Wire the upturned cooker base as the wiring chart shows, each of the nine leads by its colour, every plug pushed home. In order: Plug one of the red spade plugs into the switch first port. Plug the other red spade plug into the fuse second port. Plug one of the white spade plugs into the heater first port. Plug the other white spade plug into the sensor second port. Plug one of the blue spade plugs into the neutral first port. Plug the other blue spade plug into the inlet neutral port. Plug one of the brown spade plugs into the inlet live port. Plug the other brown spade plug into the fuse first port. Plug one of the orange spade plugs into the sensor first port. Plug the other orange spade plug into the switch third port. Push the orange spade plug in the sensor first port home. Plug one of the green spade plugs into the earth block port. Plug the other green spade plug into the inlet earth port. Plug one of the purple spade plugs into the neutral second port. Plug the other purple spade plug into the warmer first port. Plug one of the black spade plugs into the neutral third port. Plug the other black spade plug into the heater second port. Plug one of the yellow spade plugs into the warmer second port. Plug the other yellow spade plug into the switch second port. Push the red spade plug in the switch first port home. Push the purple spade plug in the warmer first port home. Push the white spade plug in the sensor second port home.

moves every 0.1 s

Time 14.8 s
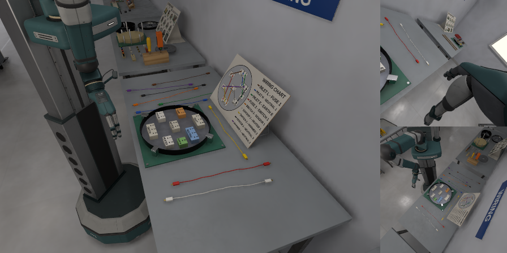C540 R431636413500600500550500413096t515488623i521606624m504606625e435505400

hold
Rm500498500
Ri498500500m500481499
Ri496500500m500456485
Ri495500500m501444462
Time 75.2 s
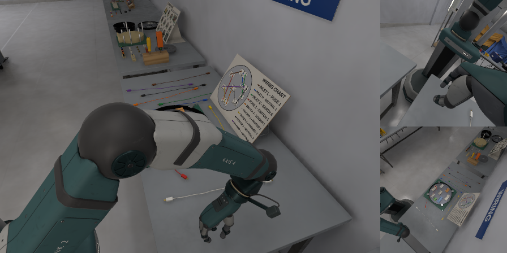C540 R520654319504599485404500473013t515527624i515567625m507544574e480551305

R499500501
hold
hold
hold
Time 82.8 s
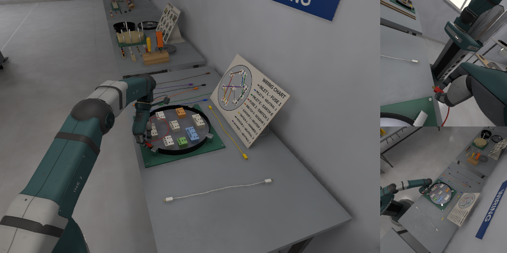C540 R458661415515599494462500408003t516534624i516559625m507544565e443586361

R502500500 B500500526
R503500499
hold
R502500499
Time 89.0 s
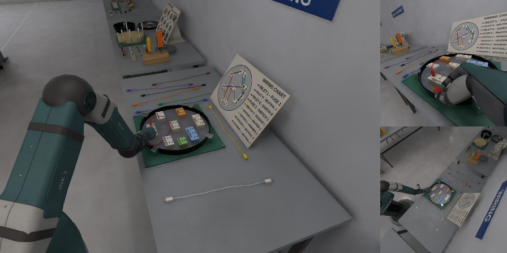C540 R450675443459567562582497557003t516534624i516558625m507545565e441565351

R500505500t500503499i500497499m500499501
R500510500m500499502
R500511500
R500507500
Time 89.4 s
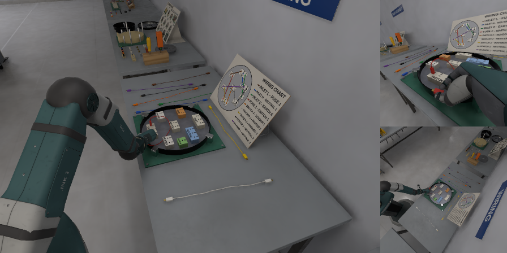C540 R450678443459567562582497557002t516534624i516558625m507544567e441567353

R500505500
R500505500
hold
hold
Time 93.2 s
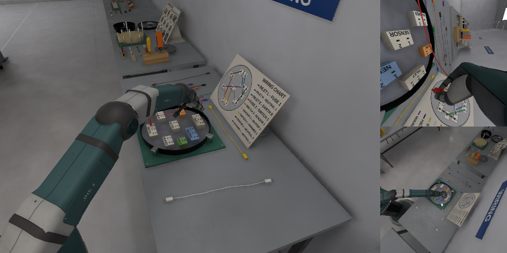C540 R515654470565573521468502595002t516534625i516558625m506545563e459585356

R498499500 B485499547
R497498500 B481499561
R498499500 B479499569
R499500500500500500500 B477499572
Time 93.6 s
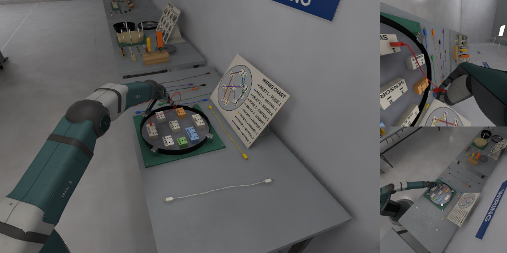C540 R476654480560573531453502588002t516534625i516558625m506545563e439585358

B477499571
B479499565
B483499554
R502500500 B488499539
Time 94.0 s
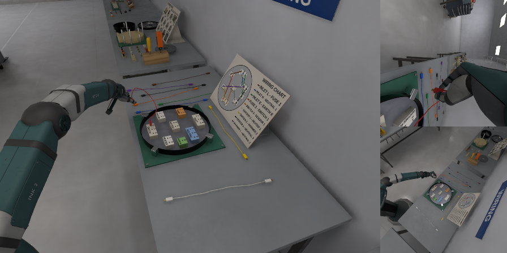C540 R430654482554573542437502578002t516534625i516558625m506545563e417585355

R502500500 B493500522
R502500500
R503500501
R501500501
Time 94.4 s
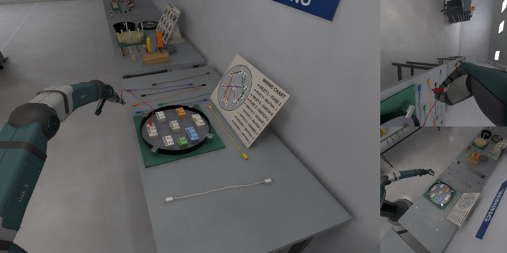C540 R421654481552573544434502575002t516534625i516558625m506545563e412585354

hold
R499500499
hold
hold
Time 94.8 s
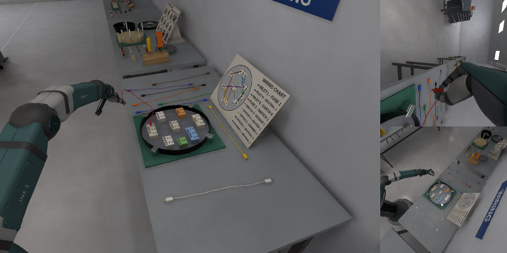C540 R421654481552573544434502575002t516534625i516558625m506545563e412585354

hold
R511500497500502500500
R525500493500504500500
R541499487500506500500
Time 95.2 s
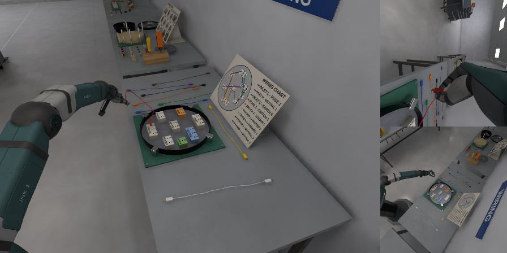C540 R428654479554573542437501578002t516534625i516558625m506545563e414583354

R552499483500508500500
R558500480500509500500
R558500478500509500500
R558500476500509500500
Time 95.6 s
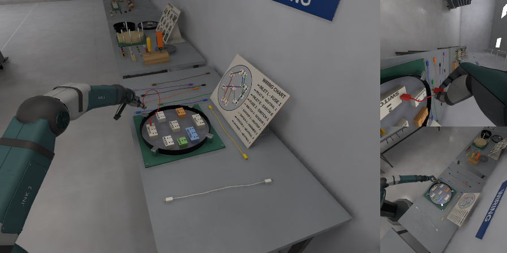C540 R450654471558573536447501585002t516534625i516558625m506545563e423577350

R557500473500509500500
R557500472500509500500
R556500470500509500500
R555500468500510501500t500505498i501494498m500500501
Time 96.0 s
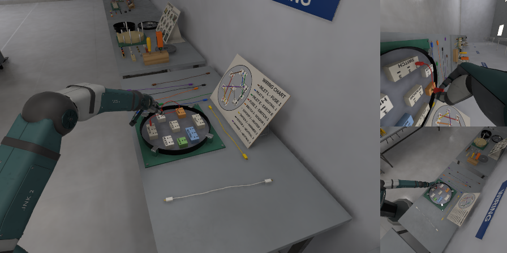C540 R473654459562573528458500591002t516534625i516558625m506545563e431572345

R554499467501510500500
R552500465500509500500
R551500463500509500500
R550500461500510500500
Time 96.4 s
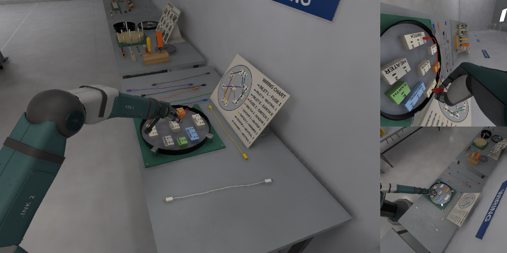C540 R494654444565574520471499596002t516534624i516558625m506544564e439567339

R547499461500509500500
R538500467500508500500
R527500476500506500500t500507499i501494498
R515500486t500506499i501495498
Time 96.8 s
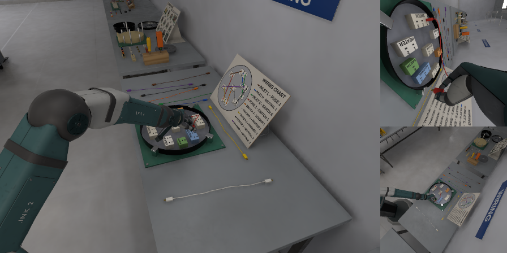C540 R507654432566574514480499598002t515534624i516558625m506544564e444564334

hold
hold
R501500500
hold
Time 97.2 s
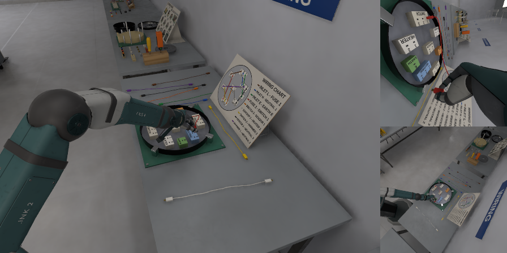C540 R508654431566574514480499598002t515534625i516558625m506545564e445563333

hold
B496500500
B483500500
B467500500
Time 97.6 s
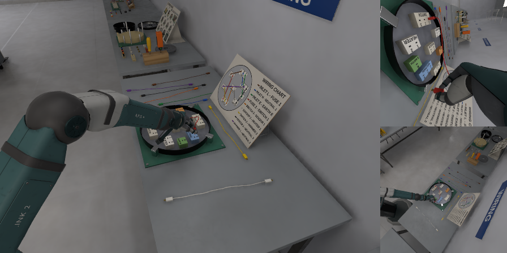C540 R507655428566574513481500598002t515534625i516558625m506545564e444563331

B454500501
B448500502
B450500502
B461500502
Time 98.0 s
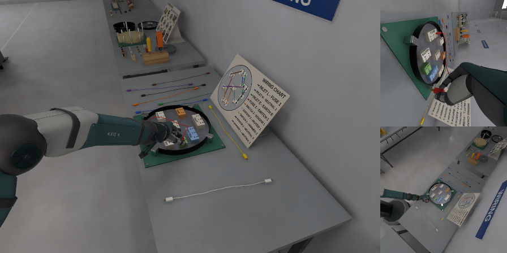C540 R494654410566574514480499598002t515534625i516558625m506545564e432563315

B478500501
B497500504
B514500514
B529500529
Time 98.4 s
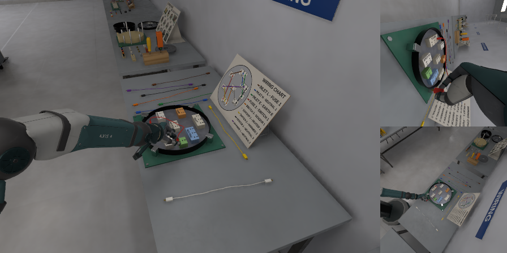C540 R489654414566574516477499597002t515534625i516558625m506545564e429563313

R500501502t502506498 B541501543
R499501502 B552502556
B560503565
R499500501 B564504570
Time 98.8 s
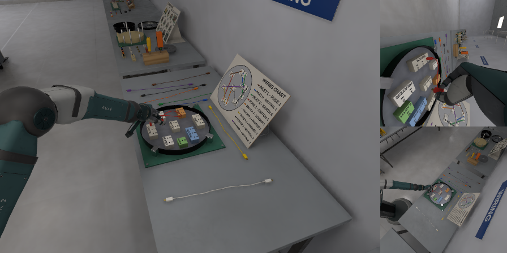C540 R470654448562574526462499592002t516534624i516558625m506545564e427563336

B565504571
B563504568
B557503562
B548502553
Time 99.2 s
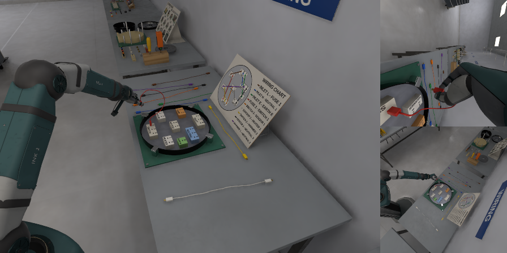C540 R440654482556574538445499583002t517534624i516558625m506545564e420563364

B537501540
R501499498 B524501526
hold
R501498498
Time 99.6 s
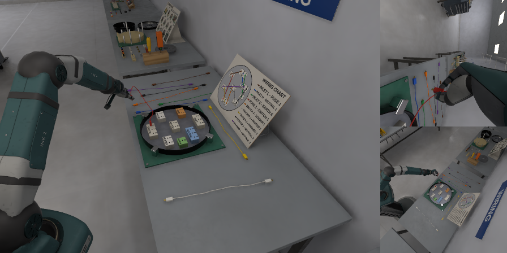C540 R430654492554574541440500580002t517534624i516558625m506545564e415563376

hold
hold
hold
R500500500
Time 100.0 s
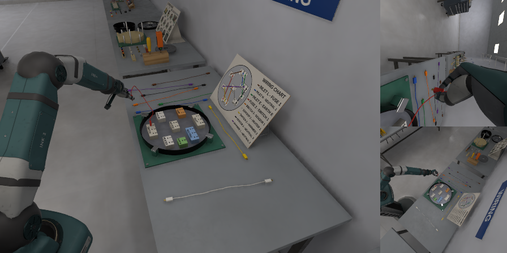C540 R430654491554574541440499580002t517534624i516558625m506545564e415563376

hold
Rt499505498
hold
hold
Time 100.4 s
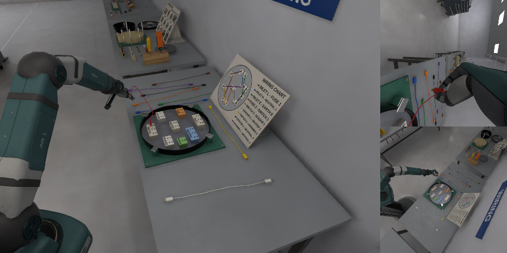C540 R430654491554574541440499580002t515534624i516558625m506545564e415563376

hold
hold
hold
R513501502500502500500t502507499i501493498
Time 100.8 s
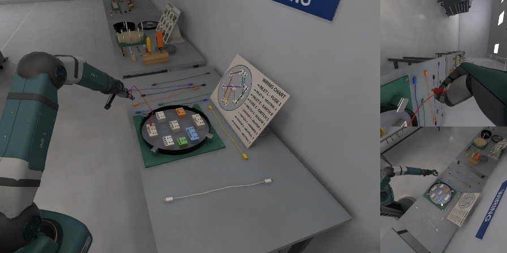C540 R430654491554574541440499580002t515534624i516558625m506545564e415563376

R528502503500504500500t502508499m500500499
R547503504500507500500t501508498
R559503504501509500500i501492498
R566504503501510500500i501492497
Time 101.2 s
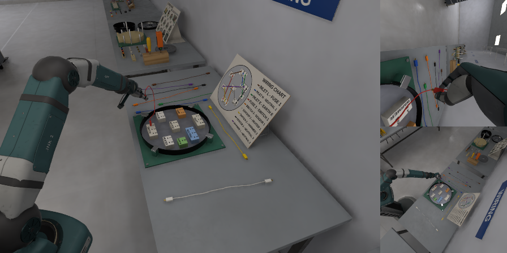C540 R450655493558573535449499586002t516535624i516558625m507545564e421567377

R568504501501510500500t501510497i502490496
R569504498500510500500t501512496i502488495
R567505495500510500500t501514495i502487495m500501499
R556510494501508500500t502516495i502485495
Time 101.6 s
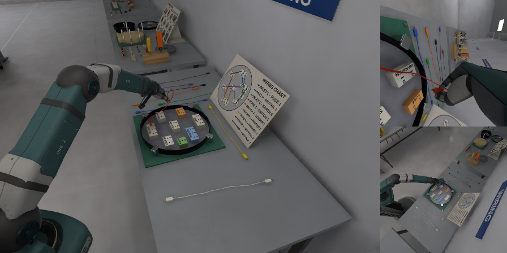C540 R477657492562574527462499592002t516535624i516557625m507545563e432573379

R543518494501506499500t502518494i503484494
R525527496i503482493
R512533498500502500500t501512496i502488495
R507527502t501507498i501492497
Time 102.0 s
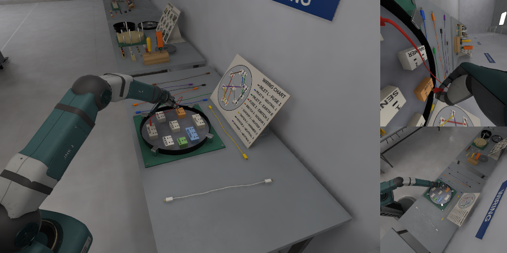C540 R486668490563574524466498594002t516535624i516557625m507546563e438581381

R511517504501501500500i501492497
R513506504501501499500
R511501503500501500500
R506499502
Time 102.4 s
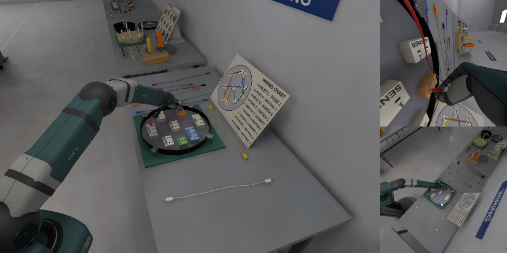C540 R491671492564573523467498595002t516534624i516558625m507546563e440587382

hold
hold
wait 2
R501503501499500500500
R502505502
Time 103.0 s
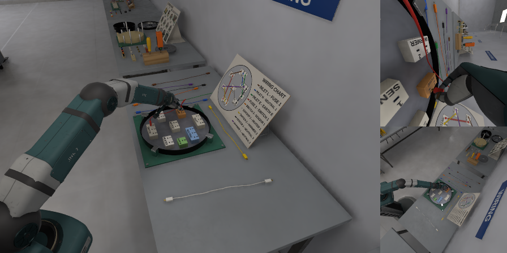C540 R491671492564573523467499595002t516534624i516558625m507546563e440588383

R502507502499500500500
R501507501
hold
R499503500
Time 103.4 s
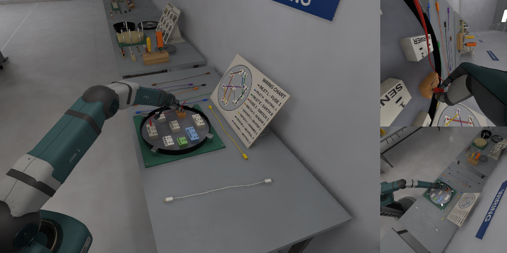C540 R492673493564574523467499595002t516534624i516558625m507546563e441590383

Rt501510497i501490497
Rt502512496i502489496
Rt502514496i502487495
Rt503515495i503485494
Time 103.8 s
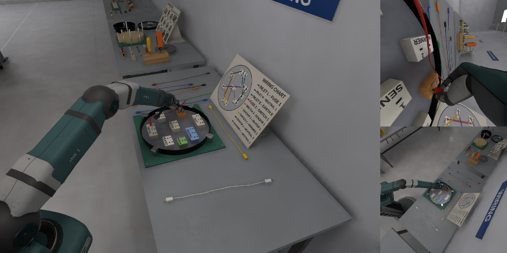C540 R492673493564574523467499594002t515535624i516558625m507546563e441590383

Rt503517494i503483493
Rt503518494i503482493
Rt503519493i503481492
R501502499501501501500t504520492
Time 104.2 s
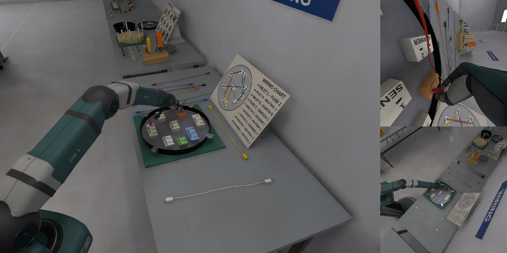C540 R492673493564574523467499594001t515535624i516557625m507546563e441590383

R501503499502503503500i504480491
R501504499504504504500
R500506499505504503500
R500507499505503503500
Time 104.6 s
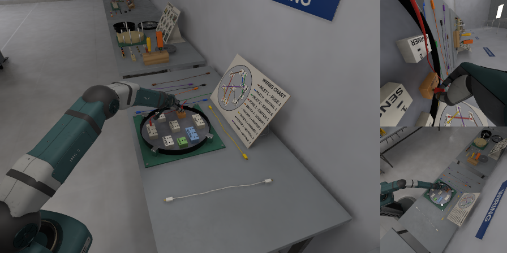C540 R492674493562575524472493596001t515535624i516557625m507546563e441590383

R500509499505503503500
R500510499504503503500
R500510499503503503500
R500510499
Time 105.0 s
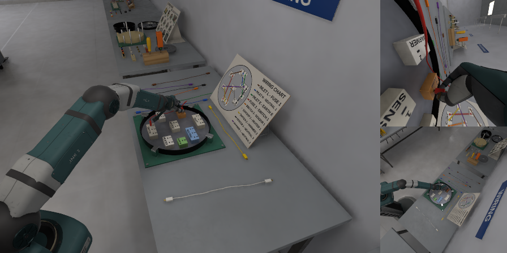C540 R492675492560575527476485596001t513536623i516557625m507546563e441590383

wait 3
Rt508519493
hold
hold
R500506500t505510497i502490496
R500503500t499500500i500499500
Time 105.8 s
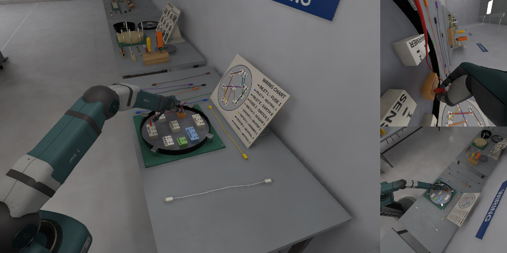C540 R492675492560576527477485596001t512536623i516558625m507546563e441590383

Rt500498500i500502500
R500502500499499499500t500497500i500502500
R500494501493495496500
R499485501487492493500
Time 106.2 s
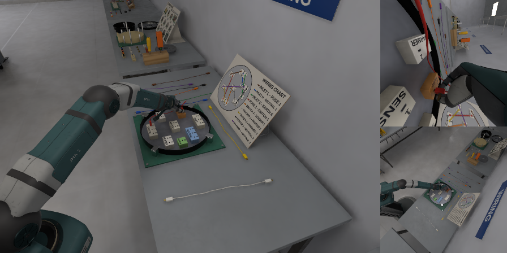C540 R492674492562575524472492596005t512533623i516560625m507546563e441590383

R499484501489493495500
R500490500495497498500
R500496500t501499500i499501500m500498503
Rt502499501m500499503
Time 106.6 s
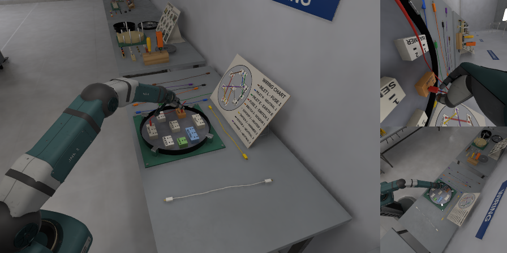C540 R492670493563575521468500595005t513533623i516561625m507544564e441588383

Rt502498501i499502500m500500506
Rm500500504
Rt501504500i500496500m500499509
Rt501505500i500496500
